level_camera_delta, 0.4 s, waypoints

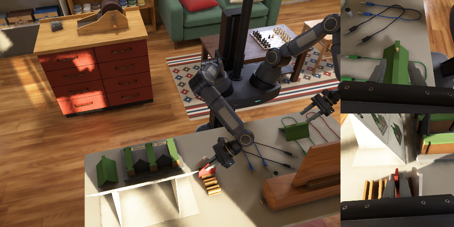R 126 1068 722, -75 63 -21, -27 0 96, 8. L 657 1033 990, -71 69 -15, -21 0 98, 46. Base. Camera 1148, -3 70 71, 100 4 0

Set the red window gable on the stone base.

R500495500500500500492 L500500500500500500500 B500500500
